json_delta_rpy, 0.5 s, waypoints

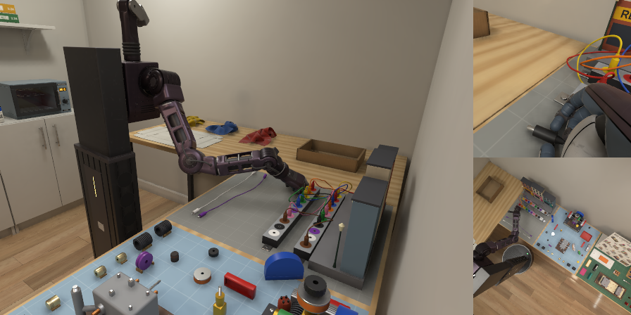R 316 -612 3, 50 17 -85, 34 -94 1, 8, tips 14 25 90, 15 54 92, 5 37 62, -8 34 55, -18 33 50. Base. Camera -612 -1045 490, 74 58 -35, 63 -78 3

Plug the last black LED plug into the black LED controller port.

{"arm": {"position": {"x": -1.1, "y": 0.7, "z": -4.8}, "rotation": {"roll": 0.3, "pitch": 0.1, "yaw": 0.0}, "thumb": {"thumb_x": 0.1, "thumb_y": 0.0, "thumb_z": 0.0}, "index": {"index_x": -0.9, "index_y": 0.7, "index_z": -0.1}, "middle": {"middle_x": 0.4, "middle_y": 0.1, "middle_z": -0.4}, "ring": {"ring_x": 0.0, "ring_y": 0.3, "ring_z": -0.2}, "little": {"little_x": 0.2, "little_y": 0.0, "little_z": -0.5}}, "base": {"forward": -0.1, "left": -0.1, "turn_left": 0.0}}
